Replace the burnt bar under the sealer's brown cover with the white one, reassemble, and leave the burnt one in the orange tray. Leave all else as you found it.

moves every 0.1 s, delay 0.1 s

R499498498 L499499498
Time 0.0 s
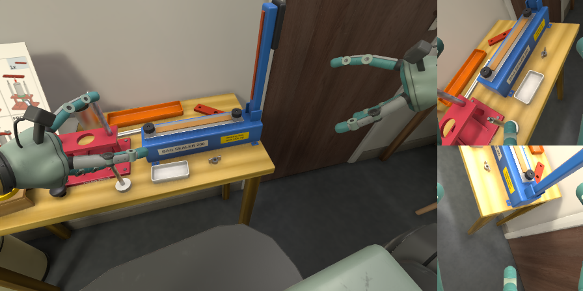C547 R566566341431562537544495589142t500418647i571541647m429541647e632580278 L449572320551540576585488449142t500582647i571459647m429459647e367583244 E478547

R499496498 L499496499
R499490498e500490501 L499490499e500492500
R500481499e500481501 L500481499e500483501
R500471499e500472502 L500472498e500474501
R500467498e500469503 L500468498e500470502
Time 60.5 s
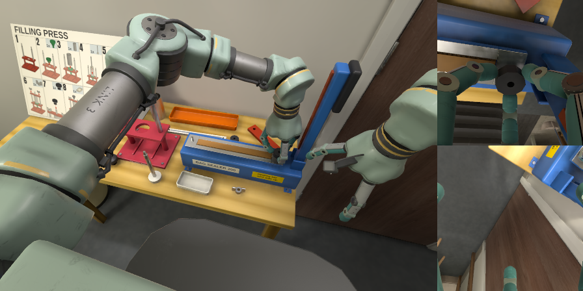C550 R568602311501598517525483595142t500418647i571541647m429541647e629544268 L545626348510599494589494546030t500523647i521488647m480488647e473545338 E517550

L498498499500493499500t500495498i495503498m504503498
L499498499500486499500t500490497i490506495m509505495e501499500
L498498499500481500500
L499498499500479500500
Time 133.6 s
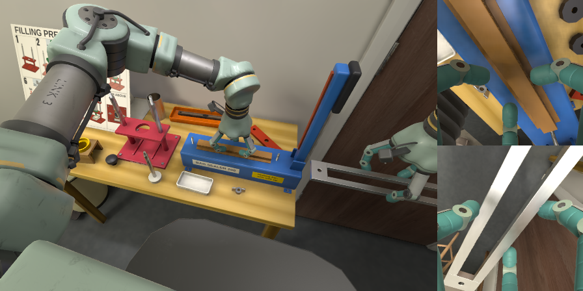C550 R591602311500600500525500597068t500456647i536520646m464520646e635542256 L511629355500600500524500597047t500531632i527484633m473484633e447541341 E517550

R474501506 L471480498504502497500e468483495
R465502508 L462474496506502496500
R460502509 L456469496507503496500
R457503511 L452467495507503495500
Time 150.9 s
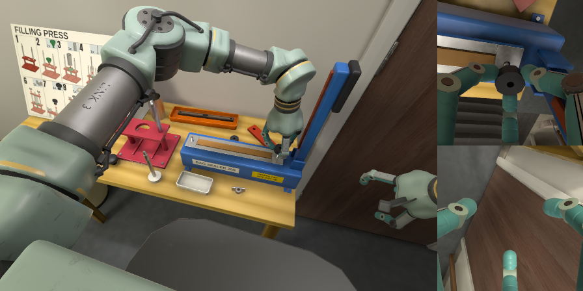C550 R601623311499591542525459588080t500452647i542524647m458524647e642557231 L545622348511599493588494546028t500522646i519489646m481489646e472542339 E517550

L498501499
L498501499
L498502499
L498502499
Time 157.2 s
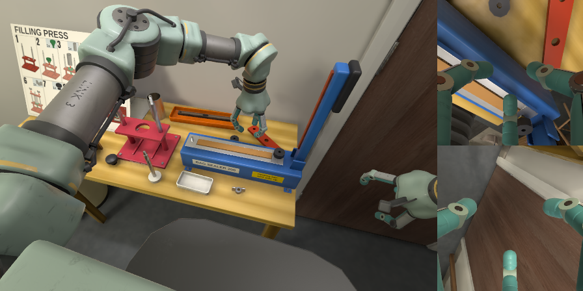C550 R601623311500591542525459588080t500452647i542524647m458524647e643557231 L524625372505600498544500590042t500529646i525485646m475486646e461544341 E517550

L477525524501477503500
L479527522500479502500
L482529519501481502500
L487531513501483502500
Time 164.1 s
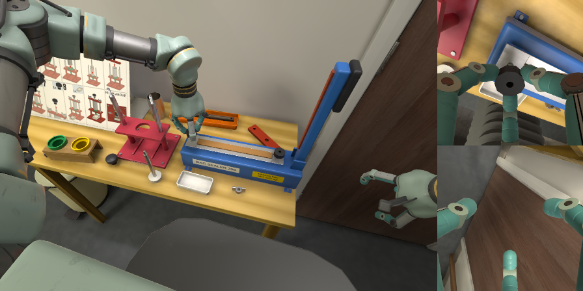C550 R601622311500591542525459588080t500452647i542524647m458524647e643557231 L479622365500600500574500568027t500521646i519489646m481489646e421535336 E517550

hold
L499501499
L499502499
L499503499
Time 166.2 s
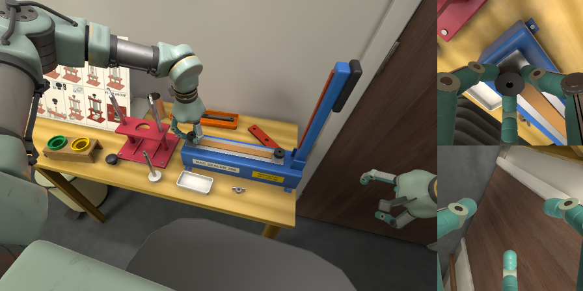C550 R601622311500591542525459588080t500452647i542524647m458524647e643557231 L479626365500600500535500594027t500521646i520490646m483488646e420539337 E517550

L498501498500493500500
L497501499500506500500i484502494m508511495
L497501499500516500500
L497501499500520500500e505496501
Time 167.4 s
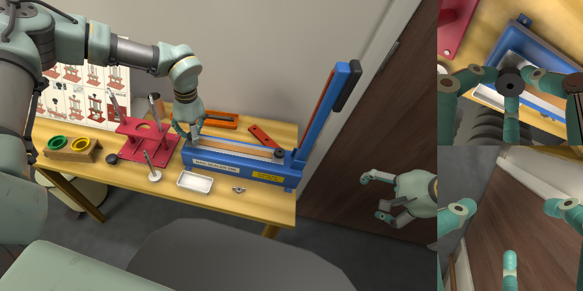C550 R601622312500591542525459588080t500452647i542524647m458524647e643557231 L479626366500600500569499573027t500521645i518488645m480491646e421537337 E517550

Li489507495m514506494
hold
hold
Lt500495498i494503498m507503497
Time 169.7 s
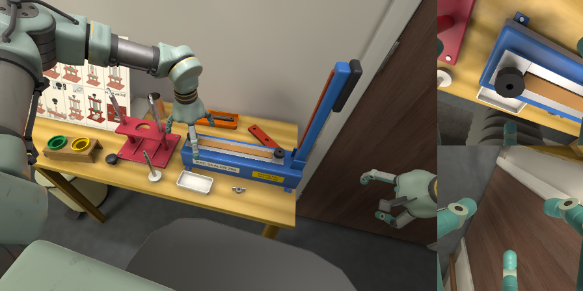C550 R601622311500591542525459588080t500452647i542524647m458524647e643557231 L479626365500600500574500568142t500582646i571459646m429459646e421537337 E517550

L500485499500496500500
L503482499500492499500
L506480500500486498500
L511479501500482497500
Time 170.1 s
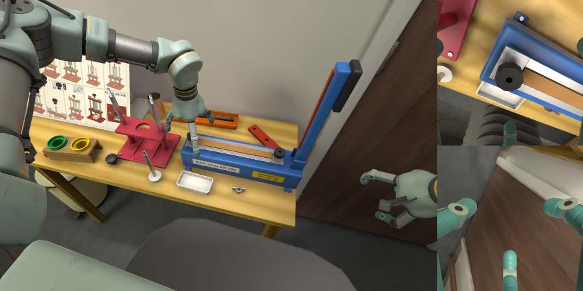C550 R601622311500591542525459588080t500452647i542524647m458524647e643557231 L480622365501600500570499572142t500582646i571459646m429459646e421534336 E517550

L515482503500479497500
L520487504500478496500
L522496506500477496500
L521506506500477496500
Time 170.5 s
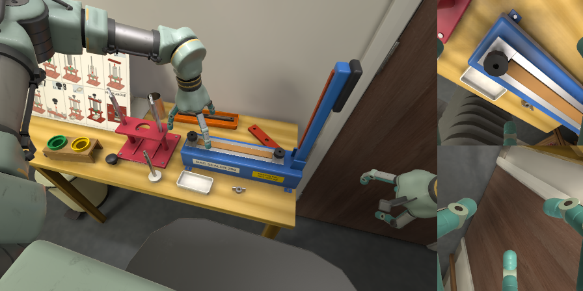C550 R601622311500591542525459588080t500452647i542524647m458524647e643557231 L486616367505600501550497587142t500582646i571459646m429459646e424534337 E517550

L516513505500480497500
L509517502500484497500
L504517500500489498500
L502517500
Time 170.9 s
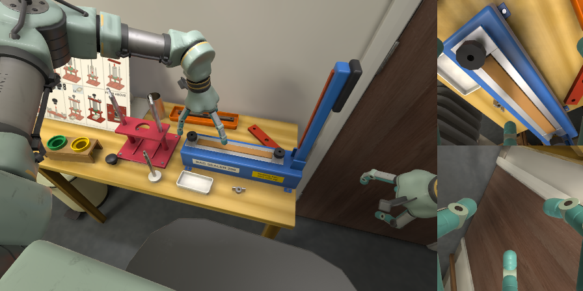C550 R601622311500591542525459588080t500452647i542524647m458524647e643557231 L491621368508600502529496596142t500582646i571459646m429459646e426538338 E517550

L501513500
L501508500
hold
hold
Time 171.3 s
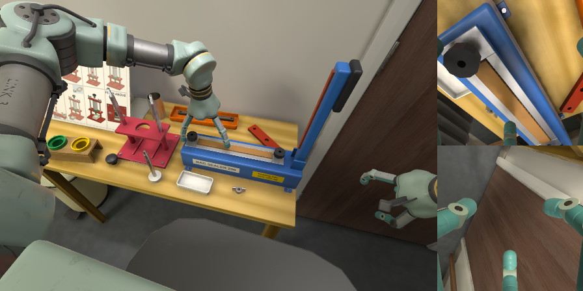C550 R601622311500591542525459588080t500452647i542524647m458524647e643557231 L492626369508600502525496597142t500582646i571459646m429459646e427541339 E517550

hold
L502498507
L506498515
L512498518500499500500
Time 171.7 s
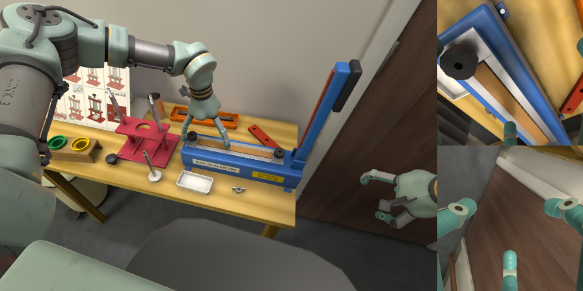C550 R601622311500591542525459588080t500452647i542524647m458524647e643557231 L493626371508600502525496597142t500582646i571458646m429459646e429541339 E517550

L516498515
L520498508i498502501
L521498500i496502502
L520498491i494501503
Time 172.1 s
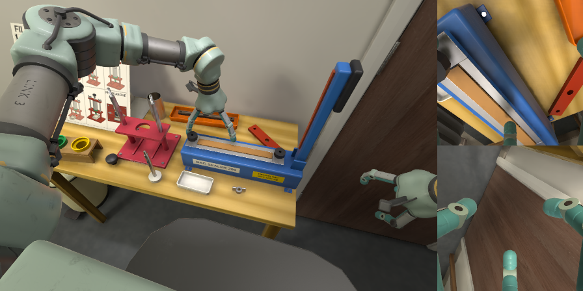C550 R601622311500591542525459588080t500452647i542524647m458524647e643557230 L499626375508600502525496597142t500582646i576461645m429459646e436542340 E517550

L516498484i493500503
L509498479i494498502
L502499476i496496501
L492499478i499493499
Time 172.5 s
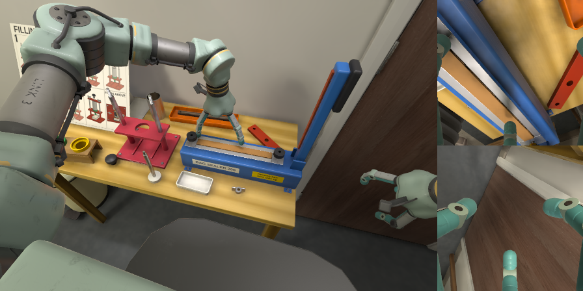C550 R601622311499591542525459588080t500452647i542524647m458524647e642557230 L503625370508600502525496597142t500582646i567464649m429459646e437541341 E517550

L485500483i501493498
L480500490i504492497
L478500498i506495497
L479499506i507497497
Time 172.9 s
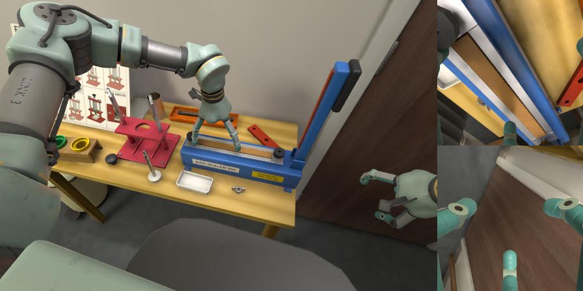C550 R601622311500591542525459588080t500452647i542524647m458524647e643557231 L498626366508600502524496597142t500582647i566457648m429459646e432541340 E517550

L483499512i507498498
L490499517i505499498
L497499519
L505498518i501503501
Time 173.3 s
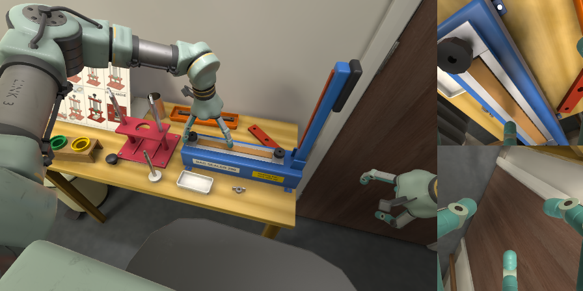C550 R601622312500591542525459588080t500452647i542524647m458524647e643557231 L494626370508600502524496597142t500582646i573452644m429459646e430541340 E517550

L512498515i499505502
L518498508i497507503
L521498500i494508504
L520498491i492507504
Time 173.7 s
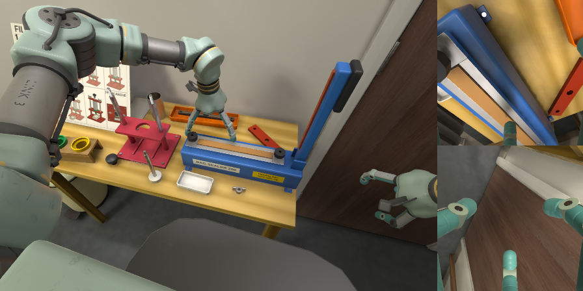C550 R601622311500591542525459588080t500452647i542524647m458524647e643557231 L498626375508600502525496597142t500583646i578457644m429459646e434542340 E517550

L517498484i491504504
L510499478i493502503e505496500
L503499476i494496501
L493499478i497493500
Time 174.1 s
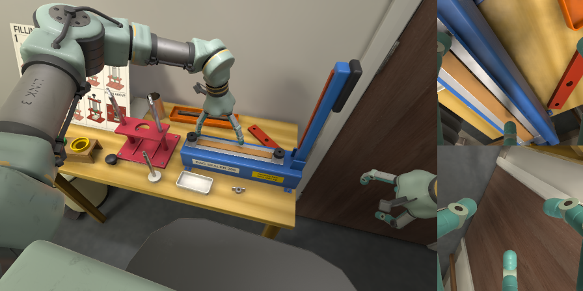C550 R601622311499591542525459588080t500452647i542524647m458524647e643557230 L503625370508600503525495597142t500582646i567466649m429459646e437541341 E517550

L486499483i501494499
L480500490i504493498
L478500497i507494497
L479500505i509495496
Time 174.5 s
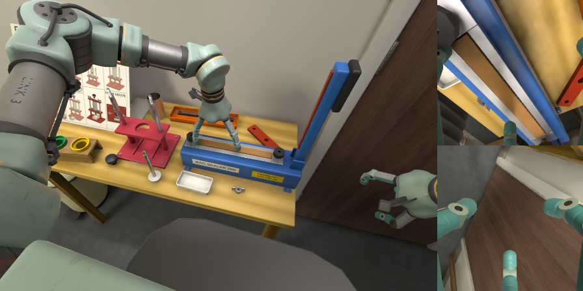C550 R601622311499591542525459588080t500452647i542524647m458524647e643557231 L499626366508600502525496597142t500582647i563460649m429459646e433540340 E517550

L482499512i509497496
L489499518i508499497
L497499520
L506498518i503503500
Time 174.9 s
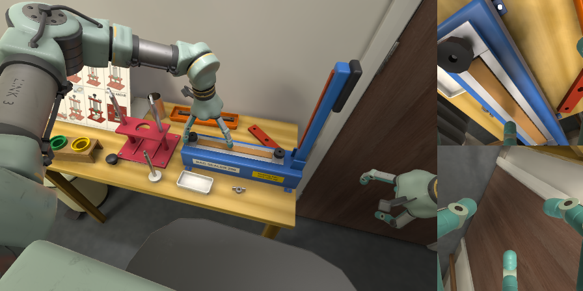C550 R601622312500591542525459588080t500452647i542524647m458524647e643557231 L494626370508600502524496597142t500582646i572453645m429459646e430541339 E517550

L513498514i500505501
L518497507i498507502
L520498501i495507504
L520498492i493505504
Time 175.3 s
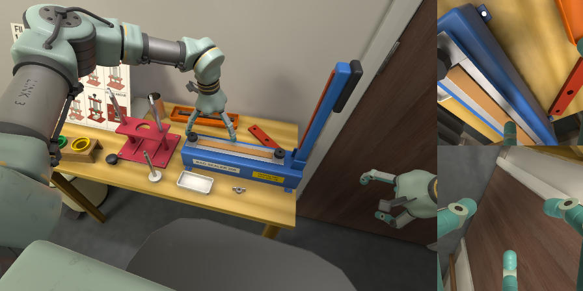C550 R601622311500591542525459588080t500452647i542524647m458524647e643557231 L499626375508600502525496597142t500583646i578460644m429459646e436542340 E517550

L516498485i492503504
L510498479i493502503
L502499476i492495502
L493500477i496492500
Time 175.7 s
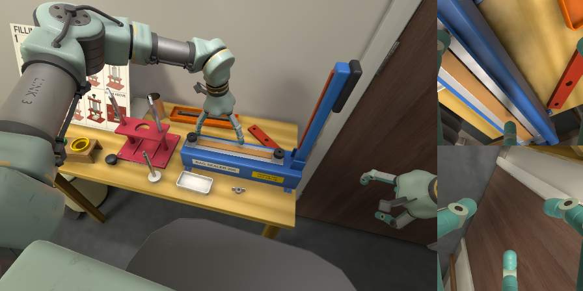C550 R601622311499591542525459588080t500452647i542524647m458524647e643557230 L503625370508600503525495597142t500582646i569467649m429459646e438541341 E517550

L485500481i500494499
L480500489i504492497
L477500497i506493497
L479500506i508495496
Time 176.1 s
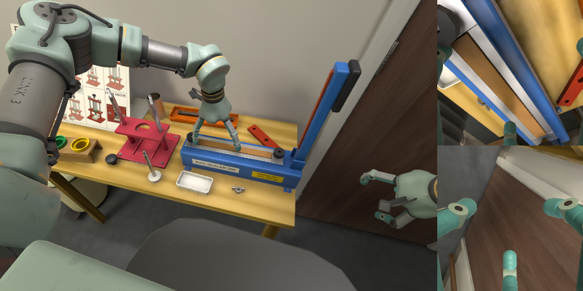C550 R601622311500591542525459588080t500452647i542524647m458524647e643557231 L498626366508600502525496597142t500582647i564458649m429459646e432541340 E517550

L482500511i509497496
L488499510i507498497
Li505501499
Li503502500
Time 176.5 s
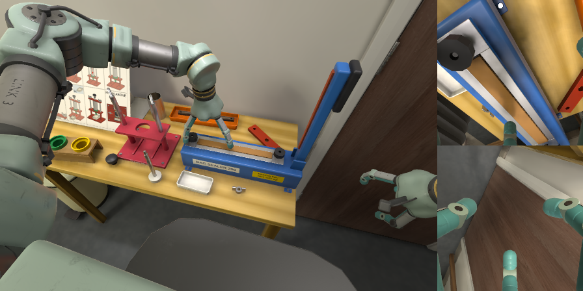C550 R601622311500591542525459588080t500452647i542524647m458524647e643557231 L494626369508600502524496597142t500582646i572453645m429459646e429541339 E517550

Li500505501
Li498505501
Li498504501
Li498503502
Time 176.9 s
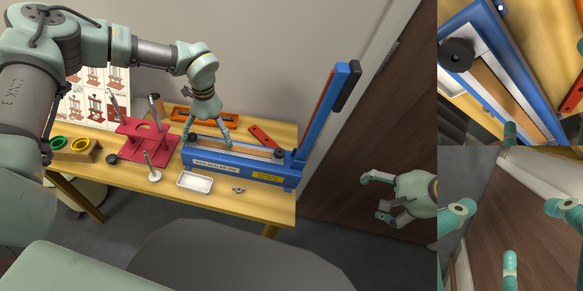C550 R601622311500591542525459588080t500452647i542524647m458524647e643557231 L493626369508600502524496597142t500582646i573457645m429459646e429541339 E517550

L500499504i498503502
L501499510i497504502
L505499515
L510499516
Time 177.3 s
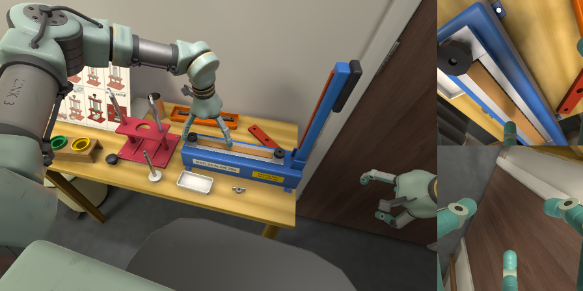C550 R601622312500591542525459588080t500452647i542524647m458524647e643557231 L494626372508600502524496597142t500582646i574457645m429459646e431541340 E517550

L516498512i494505503
L520498504
L520498496i492502503
L518498488i493501503
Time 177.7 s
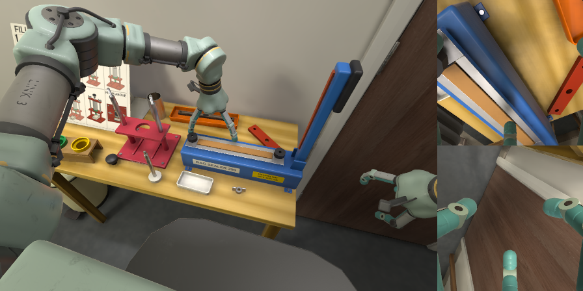C550 R601622311500591542525459588080t500452647i542524647m458524647e643557230 L500625375508600502525496597142t500582646i572464647m429459646e437542340 E517550

L512499482i495499502
L505499478i497496501
L496499479i500494499
L489499482i501494498
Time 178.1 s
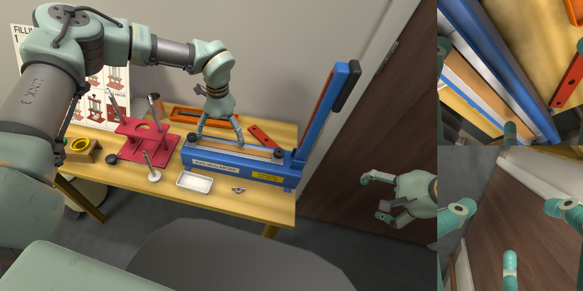C550 R601622311499591542525459588080t500452647i542524647m458524647e643557231 L503625369508600503525495597142t500582647i565464650m429459646e437541341 E517550

L487500487i504493497
L490500492i507494497
Li508497497
Li507498497
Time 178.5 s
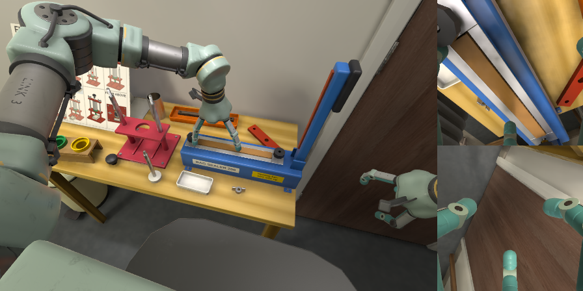C550 R601622311500591542525459588080t500452647i542524647m458524647e643557231 L500626366508600502525496597142t500582647i567458648m429459646e433541340 E517550

Li507499497
hold
Li506500498
Li506501498
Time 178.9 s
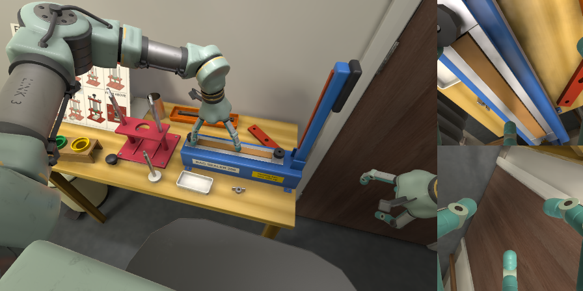C550 R601622311499591542525459588080t500452647i542524647m458524647e643557231 L500626366509600502524496597142t500582646i570457646m429459646e433541340 E517550

L499497497
L500494492i505502498e504494500
L501488490i505502499
L501480491501501501500
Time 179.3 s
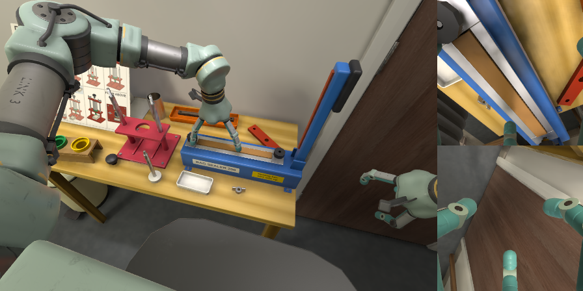C550 R601622311500591542525459588080t500452647i542524647m458524647e643557231 L500624364508600502524496597142t500582646i574459645m429459646e433539340 E517550

L505474493501500502500i498500501
L511470494501500503500i496500501
L523472492501500504500i496500501
L536477489501500505500
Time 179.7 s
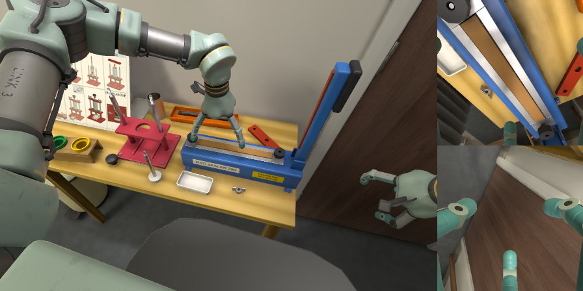C550 R601622311500591542525459588080t500452647i542524647m458524647e643557231 L504615362506600504525495597142t500582646i572459646m429459646e437533339 E517550

L547486485501500505500
L554495483501500506500
L551506483501500506500
L543516486502500505500
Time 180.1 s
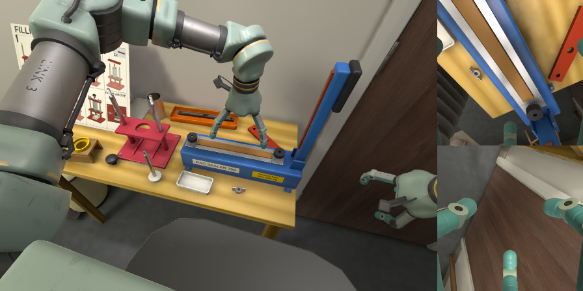C550 R601622311500591542525459588080t500452647i542524647m458524647e643557231 L521613357498600505525496597142t500582646i572459646m429459646e456530339 E517550

L529523490502500504500
L515526494501500503500
L506525498
L501521501
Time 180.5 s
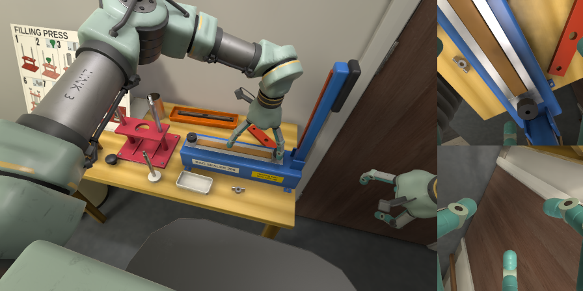C550 R601622311500591542525459588080t500452647i542524647m458524647e642557231 L528622355494600506525496597142t500582646i572459646m429459646e467536339 E517550

L500515501
hold
L499502499
hold
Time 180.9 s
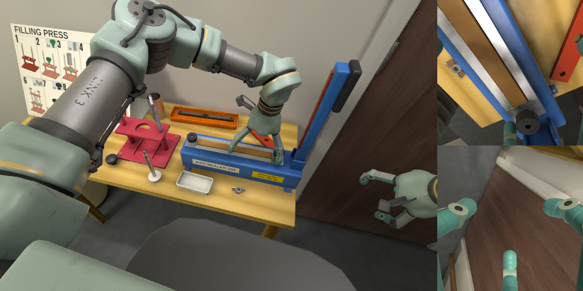C550 R601622311500591542525459588080t500452647i542524647m458524647e643557231 L529626355494600506525496597142t500582646i572459646m429459646e468539339 E517550

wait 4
L498498500
hold
hold
hold
L493499506
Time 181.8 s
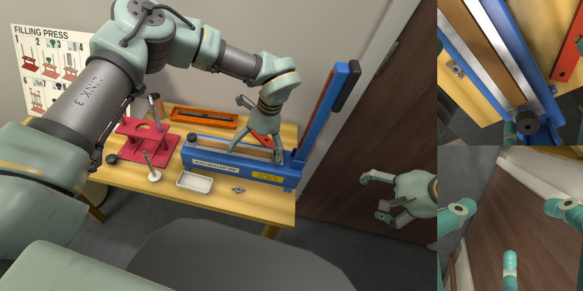C550 R601622311500591542525459588080t500452647i542524647m458524647e643557231 L529626356494600506525496597142t500582646i572459646m429459646e468539339 E517550

L488499514
L487499520
L492498522
L500498522
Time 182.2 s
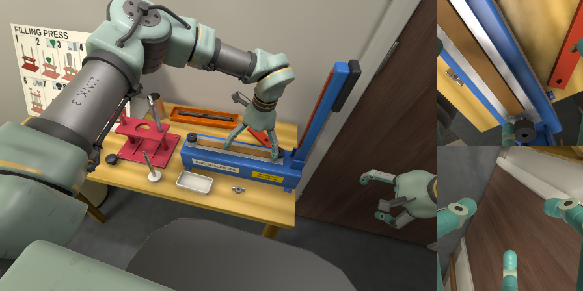C550 R601622312500591542525459588080t500452647i542524647m458524647e643557231 L526626361494600506526496597142t500582646i572459646m429455645e466540340 E517550

L508498520m500505501
L515499514501499500500m498505501
L520500507
L521500497m494503499
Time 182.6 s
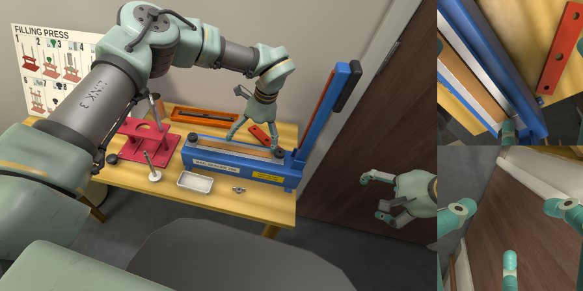C550 R601622311500591542525459588080t500452647i542524647m458524647e643557231 L529626367494600506525496597142t500582646i572459646m435460648e472542338 E517550

L519499489m492501498
L514499482m491499497
L507499478m493496497
L498499477
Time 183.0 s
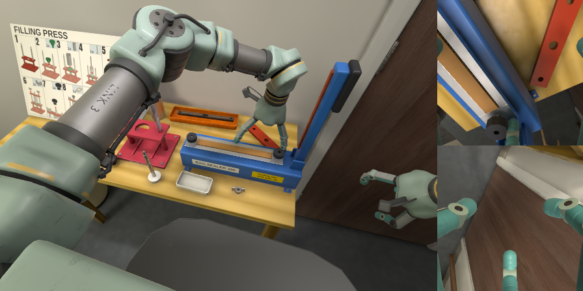C550 R601622311499591542525459588080t500452647i542524647m458524647e642557231 L535626363494600507525495597142t500582646i572459646m428465647e475542337 E517550

L490499479m496495498
L483498484
L479498491m502497500
L477498500m505498501
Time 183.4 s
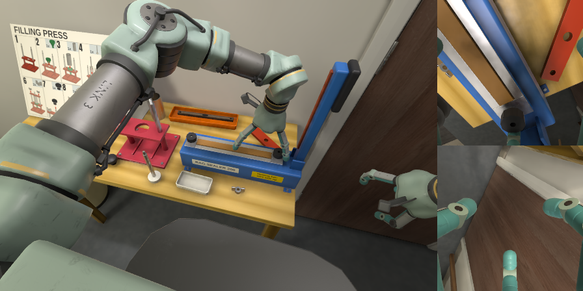C550 R600622311499591542525459588080t500452647i542524647m458524647e642557231 L531626357494600507525495597142t500582646i572459646m420460644e471540339 E517550

L478498508m507498502
L483498516m510499503
L490498520m510502504
L499498521m508505504
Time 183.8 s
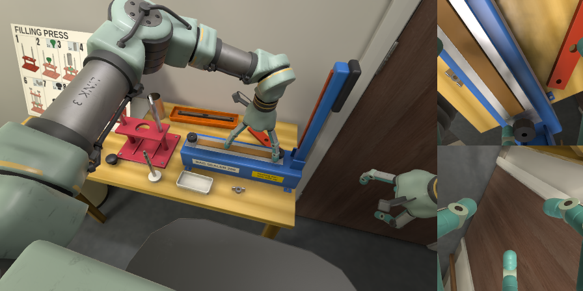C550 R601622312500591542525459588080t500452647i542524647m458524647e643557231 L526626361494600506526495597142t500582646i572459646m429453645e467540340 E517550

L507498519m506504503
L515499514
L519499507m498505501
L519500497m496502500
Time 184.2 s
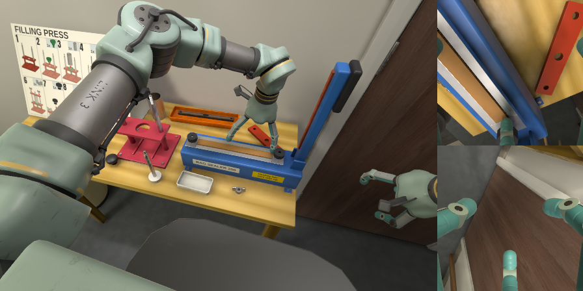C550 R601622311500591542525459588080t500452647i542524647m458524647e643557231 L530626367494600506525496597142t500582646i572459646m438458649e472542338 E517550

L518499489m493501498
L513499482m489499497
L507499478m489495496
L498499477m491492495
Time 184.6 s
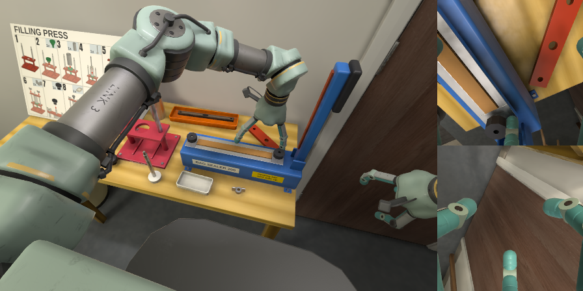C550 R601622311499591542525459588080t500452647i542524647m458524647e642557230 L535626364494600506525495597142t500582646i572459646m432467649e475542337 E517550

L490499478m493493496
L482498484m497494497
L478497491m500495499
L477498500m503496500
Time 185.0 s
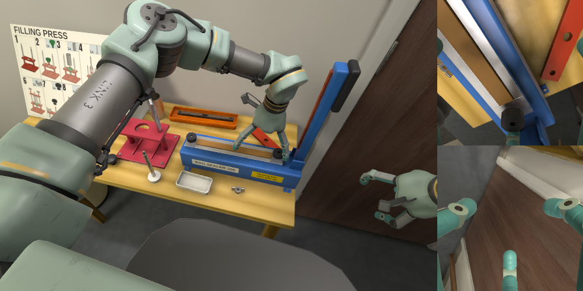C550 R600622311499591542525459588080t500452647i542524647m458524647e642557231 L532626358493600507525495597142t500582646i572459646m421460644e472540338 E517550

L479498508m506497502
L484498515m508500503
L491498519m508503504
L499498520m507505504
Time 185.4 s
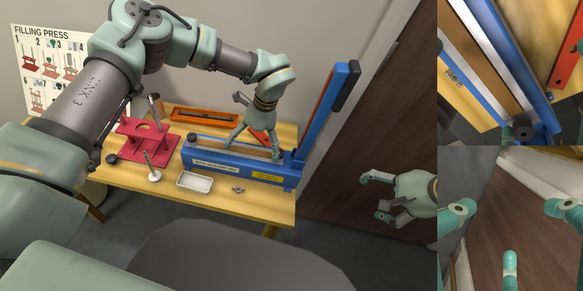C550 R601622312500591542525459588080t500452647i542524647m458524647e643557231 L526626361494600506526495597142t500582646i572459646m427452644e467540340 E517550

L507498520m506505503
L514499515m503506503
L520500508m499507501
L521500498m496505500
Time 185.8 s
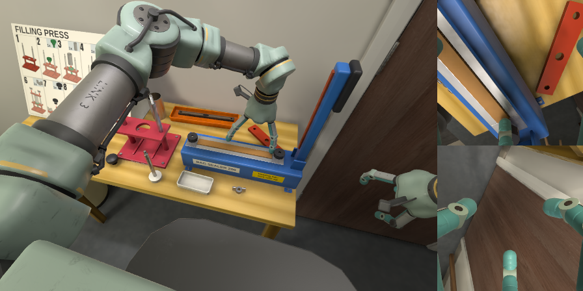C550 R601622311500591542525459588080t500452647i542524647m458524647e643557231 L530626367494600506526496597142t500582646i572459646m438457649e472542339 E517550

L519499490m493503499
L514499482m488501497
L507499478m488498496
L498499477m490495496
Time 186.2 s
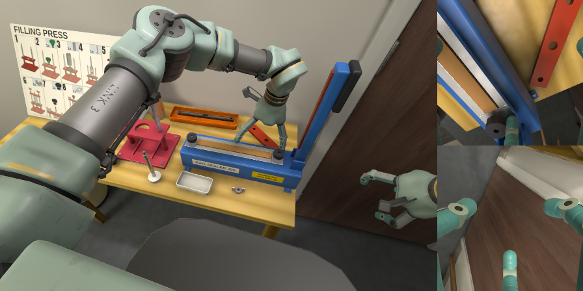C550 R601622311499591542525459588080t500452647i542524647m458524647e642557230 L535626363494600507525495597142t500582647i572459646m430467649e475542337 E517550

L490498478m493492496
L483498484m497492497
L479498491m501493499
L478498500m504495500
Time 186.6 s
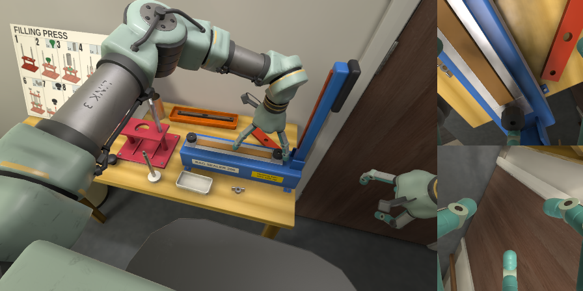C550 R600622311499591542525459588080t500452647i542524647m458524647e642557231 L531626358493600507525495597142t500582646i572459646m421459643e471540339 E517550

L479498506m506498502
L485498508m508500503
Lm508503504
L497498502m507504503
